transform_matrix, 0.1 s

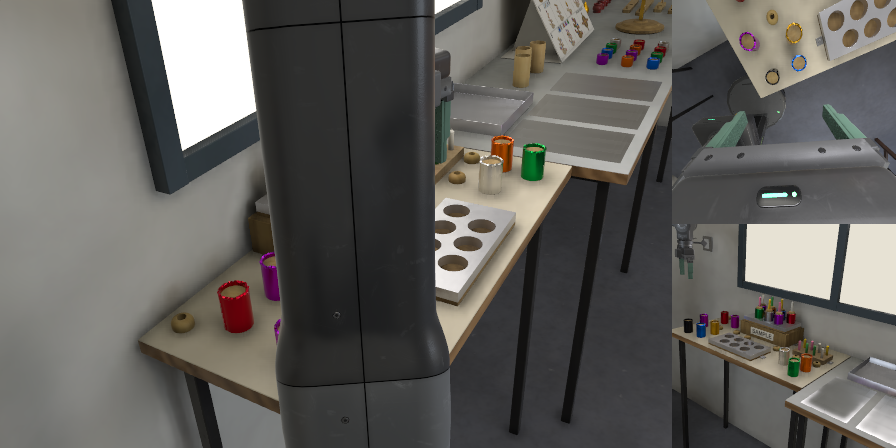R 328 -289 303, 0 0 -100, 0 -100 0, 110. Base. Camera -129 157 607, 69 -53 -50, -64 -77 -7
matrix: 1.000 0.000 -0.001 0.328 0.000 -1.000 -0.001 -0.289 -0.001 0.001 -1.000 0.303; gripper: 0.110
base: 0.000 0.000 0.000

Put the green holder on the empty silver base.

matrix: 1.000 0.000 0.000 0.328 0.000 -1.000 0.001 -0.290 0.000 -0.001 -1.000 0.302
base: -0.029 -0.046 0.039
